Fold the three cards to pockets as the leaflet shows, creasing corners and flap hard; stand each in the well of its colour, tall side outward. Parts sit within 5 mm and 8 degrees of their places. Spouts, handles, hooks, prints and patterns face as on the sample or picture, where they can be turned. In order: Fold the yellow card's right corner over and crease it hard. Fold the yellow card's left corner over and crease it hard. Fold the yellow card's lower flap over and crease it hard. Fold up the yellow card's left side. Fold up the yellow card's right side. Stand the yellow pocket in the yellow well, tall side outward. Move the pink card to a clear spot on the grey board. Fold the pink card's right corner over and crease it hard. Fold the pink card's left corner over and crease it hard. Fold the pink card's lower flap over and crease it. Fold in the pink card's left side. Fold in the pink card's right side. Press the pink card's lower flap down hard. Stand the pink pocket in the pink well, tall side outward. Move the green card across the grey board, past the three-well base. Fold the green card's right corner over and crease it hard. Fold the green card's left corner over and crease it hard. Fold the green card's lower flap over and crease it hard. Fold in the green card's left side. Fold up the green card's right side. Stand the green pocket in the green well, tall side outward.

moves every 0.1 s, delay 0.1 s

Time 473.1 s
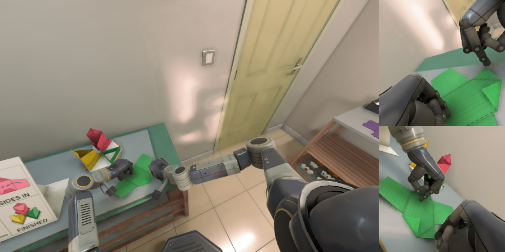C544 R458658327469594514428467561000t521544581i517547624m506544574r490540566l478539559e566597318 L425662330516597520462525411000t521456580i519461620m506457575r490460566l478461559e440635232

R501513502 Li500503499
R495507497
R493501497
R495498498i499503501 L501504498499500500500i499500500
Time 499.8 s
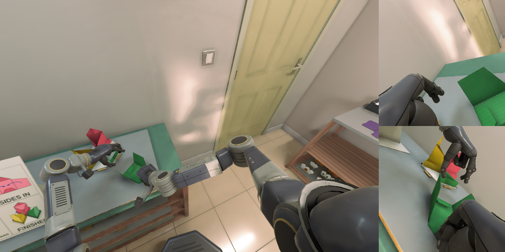C544 R445661319477597510425475562000t521544581i517551625m506544574r490540566l478539559e550598320 L408645342521594527464533413074t516498625i520406627m505414625r490460566l478461559e422629244

Lt500505498
hold
L501496499500500502500t500491501i501505500m500508500
L503486499500500510500t500483501i500512500m500513500
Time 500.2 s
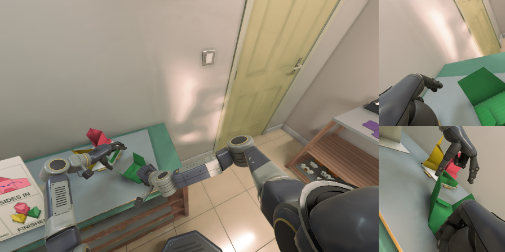C544 R445661319477597510425475562000t521544581i517551625m506544574r490540566l478539559e550598320 L408645342521594527464533413096t515511623i523396625m506394625r490460566l478461559e422629244

R502502499 L507477499500500516500t500483501i500511500m500513500
R502491498 L513472498500501518500t500487500m500512500
R505480499500501499500 L518471497500501519500t500487500i500508499m500512500
R514474503500502499500i500501500e510482509 L524473496500500519500t500486500i500512500m500512500
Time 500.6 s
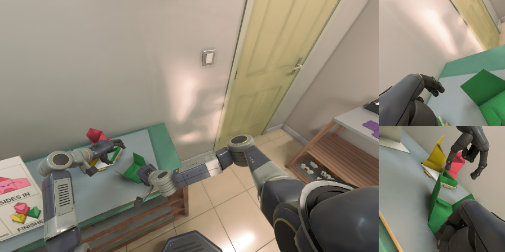C544 R445660318477597510425476562000t521544581i517549625m506544574r490540566l478539559e550597320 L411636341502596527458525413070t515494624i523408625m506409625r490460566l478461559e422629244

R523473505499503498500i500499500e519478510 L529478494501500518500t500487500i500512500m500512500
R533475507498503498500e527478507 L533486493501500518500t500490500i500512500m500512500
R539477509499503498500e535478504 L535492494501500518500t500492500i500512500m500512500
R542479510499503497500e538477501 L536497494501501518500t500499500i500511500m500505500
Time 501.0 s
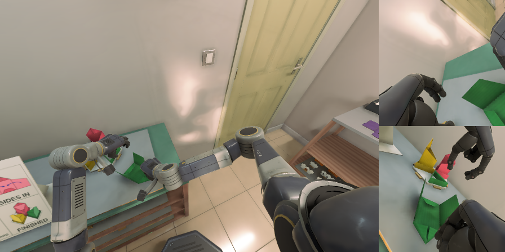C544 R455649321480597509427479565000t521544581i517547624m506544574r490540566l478539559e558588324 L421627339475593527452513413041t515479624i523422625m506424625r490460566l478461559e424630245

R542480509498503497500e538476498 L536502493501501518500t500498500i500505500m500505500
R542481509498503497500e539475495 L535508493502500518500t500501500i501500500m500501500
R543482509499503497500e539472492 L533513493502500519500t500494499i500501499m500504499r500500499l501500499
R543482509499503497500e539471488 L530517494502500519500t500501500i500501500m501500500r500501500l501500500
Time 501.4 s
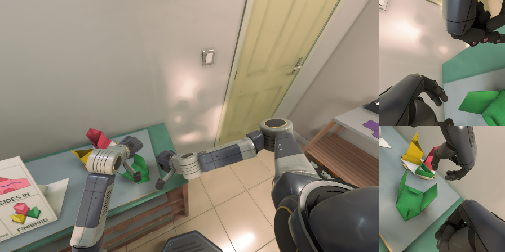C544 R474640325484598508430483569000t521544581i517548625m506544574r490540566l478539559e575578323 L436627337450582529450501414030t515476624i523431625m506432625r490460566l478461559e430632243

R540484509499503497500e536471486 L527522495503500518500t500494499i499504499m500503499r500500499
R532487508498503498500e527473487 L523526495504500518500t500502500i500499500m500499500r500500501l500500501
R522491505498503498500 L518530496504500518500t500494499i500501500m500502500r500500499l500500499
R510495502 L512532498503501518500t500501501i500498501m500499501r500500501l500500501
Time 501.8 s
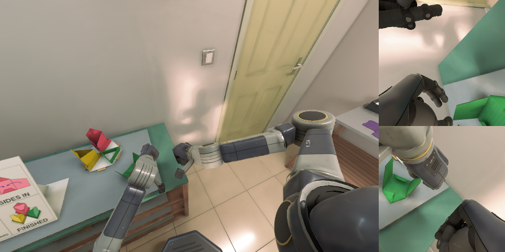C544 R491633330488599507433487573000t521544581i517548625m506544574r490540566l478539559e591566317 L448636335429563532451490413024t515472624i523433625m506434624r490460565l479461559e437635237

R502499500 L507532499503501518500t500496500i500502500m500502500r500500499l500500499
L502528499504501518500t500503501i500501500m500499500l501500500
L500520499504501516500m500499500r500500501l501500500
L500509499503501509500r500500501l500500501
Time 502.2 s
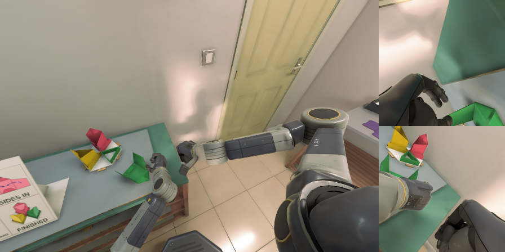C544 R494632330489599506433488574000t521544581i517548625m506544574r490540566l478539559e593563315 L451649335415540536454481413022t515471624i523433625m506434625r490460565l479461559e441635230

Ll500500501
hold
hold
L499500499
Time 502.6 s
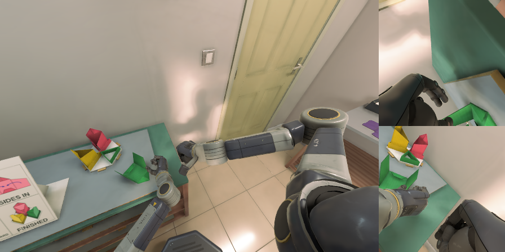C544 R494632330489599506433488574000t521544581i517548625m506544574r490540566l478539559e593563316 L451651335413532537455479413026t515474625i523433625m506433625r490460566l479461560e442636229

hold
L493503503497499501500
L484506509493498503500t500498500i500501500m500501500
L481507511494499503500t500496499
L482506508t500498500i501500500
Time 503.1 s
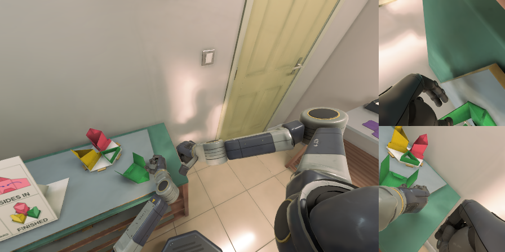C544 R494632331489599506433488574000t521544581i517548625m506544574r490540566l478539559e593563316 L448653337412532534457474414025t515473625i523433625m506433625r490460566l479461560e440635233

L486504504t500495500i500504500m500505500
L492502501500500500500
L496501500t500496500i500504500m500505500
Lt500496500i500504500m500505500
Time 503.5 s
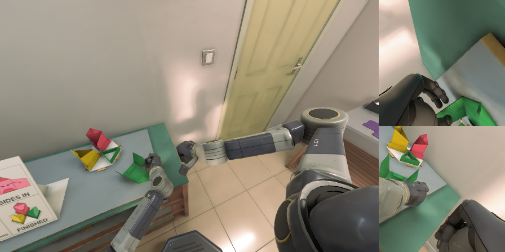C544 R494632330489599506433488574000t521544581i517548625m506544574r490540566l478539559e593563316 L442655339411531533458471414017t515469624i524436625m506437625r490460566l479461560e440635233

Lt500496500i500504500m500505500
Lt500496500i500504500m500505500
Lt500496500i500505500m500505500
L500498499t500496500i500505500m500505500
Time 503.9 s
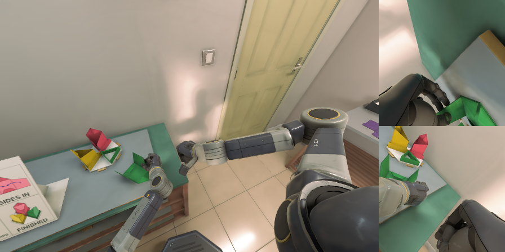C544 R494632330489599506433488574000t521544581i517548625m506544574r490540566l478539559e593563315 L441655340411531533458471414007t515464624i524441625m506443625r490460566l479461560e440635233

Lt499496500i500505500m500505500
Lt499495500i500505500m500504500
L499496499t500498499i500501500m500501499
L499493499t501491496i499503498m499503497r500500498l500500499
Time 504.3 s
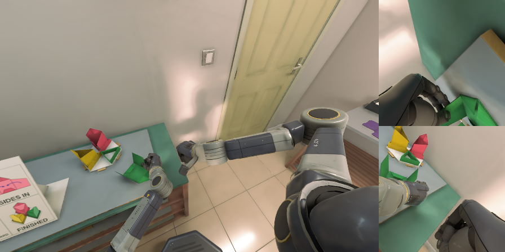C544 R494632330489599506433488574000t521544581i517548625m506544574r490540566l478539559e593563315 L441655340411531533458471414000t515461625i524446626m507447626r490460566l479461560e440635233

L500488499t502485494i498505497m499506496r500500497l501500497
L500481499t502483493i498507497m499508496
L500475499t502485494r500500497l501499497e492498510
L500473499r500500497l501500497
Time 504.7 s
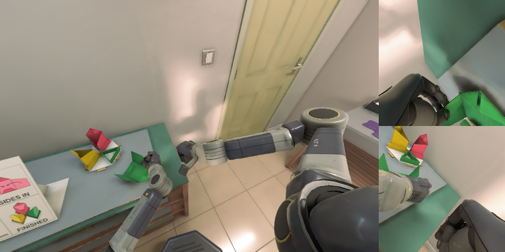C544 R494632330489599506433488574000t521544581i517548625m506544574r490540566l478539559e593563315 L441649340411532533457471414000t515459624i523446625m506448625r490460564l479461557e439635234

L499480499
Lr500500497l500500498
hold
Lr500499497l500500498
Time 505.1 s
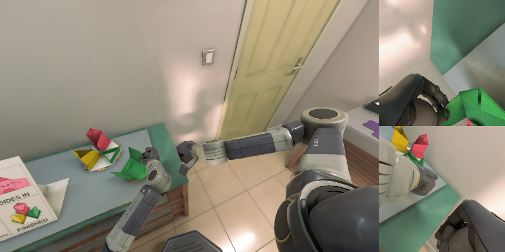C544 R494632330489599506433488574000t521544581i517548625m506544574r490540566l478539559e593563315 L441641340411532533457471414000t516459624i523446625m506448625r490460561l479461554e437634237

L500499499
Lr500499498l500499498
L499496499
L496486501
L492475504500500499500t501486495r500499499l500499499
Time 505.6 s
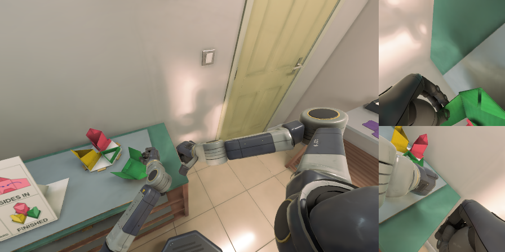C544 R494632330489599506433488574000t521544581i517548625m506544574r490540566l478539559e593563315 L441641340411531533458471414000t516459624i523446625m506448625r490459557l478460552e436634238

L486470508499500496500
L481469511498500491500
L477470513496500486500t501485494r499499499l500499500
L475472515496500483500
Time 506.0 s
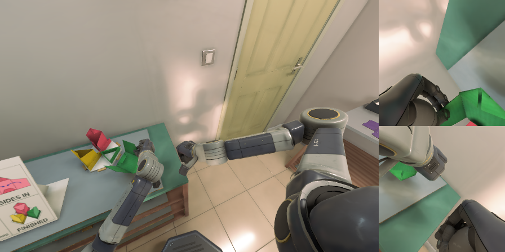C544 R494632330489599506433488574000t521544581i517548625m506544574r490540566l478539559e593563315 L436629343414538533456473415000t515459624i523446625m506448625r490458556l478459551e432632246

L473474516496500482500
L472475516496501482500
L471477517496501481500
L471480518496500481500
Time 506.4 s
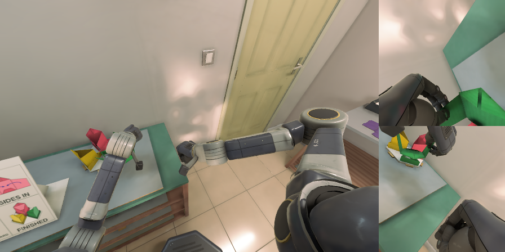C544 R494632330489599506433488574000t521544581i517548625m506544574r490540566l478539559e593563315 L424618351427562530449480416000t515459624i523446625m506448625r490458556l478458551e423625259

L470482519497500482500
L469484519497501482500
L468486519497501481500
L467488519497501481500
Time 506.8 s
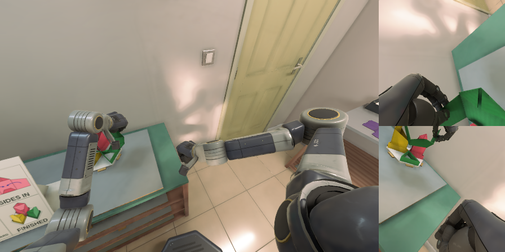C544 R494632330489599506433488574000t521544581i517548625m506544574r490540566l478539559e593563315 L412611359448581526444491417000t515459624i523446625m506448625r490458556l478458551e415615269

L467492519497501482500
L468497520497500482500
L469506519498500482500
L473514515498501482500
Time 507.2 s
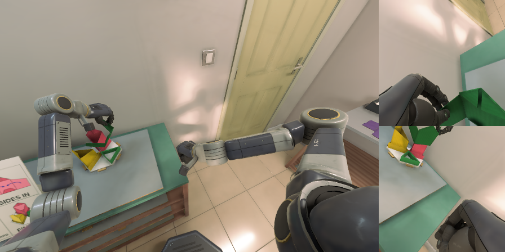C544 R494632330489599506433488574000t521544581i517548625m506544574r490540566l478539559e593563315 L398608368474594522443503418000t515459624i523446625m506448625r490458556l478458551e408603277

L482518509498500482500
L491517503498500484500
L498510500
L500502499500500498500
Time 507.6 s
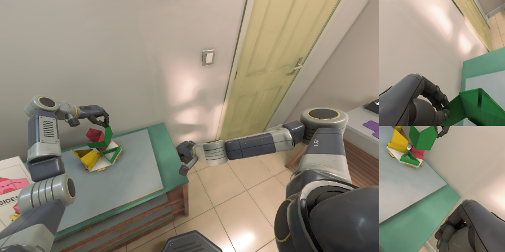C544 R494632330489599506433488574000t521544581i517548625m506544574r490540566l478539559e593563315 L390615373501598518445516418000t515459624i523446625m506448625r490458556l478458551e406595280

hold
L501499498
L501503499500500501500
L502515499500501502500
